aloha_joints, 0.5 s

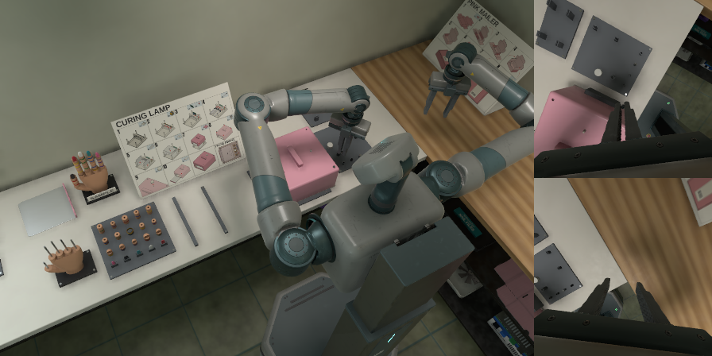R joints 105 93 -87 118 -82 106 64, 384 -560 188, 0 1 -100, -62 -79 0, 60. L joints 99 -8 -92 99 -82 85 52, 421 -189 128, 0 -1 -100, -82 -58 0, 8. Torso joints 630. Base. Camera -354 589 1464, 49 -30 -82, -47 -88 4
[1.735, -0.141, -1.610, 1.736, -1.428, 1.475, 0.915, 0.06, 1.835, 1.625, -1.516, 2.058, -1.428, 1.858, 1.121, 0.47, 0.630, 0.000, 0.000, 0.000]

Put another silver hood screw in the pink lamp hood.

[1.823, 0.155, -1.614, 2.114, -1.358, 1.439, 1.738, 0.00, 1.834, 1.625, -1.517, 2.057, -1.429, 1.858, 1.120, 0.47, 0.630, 0.000, 0.000, 0.000]
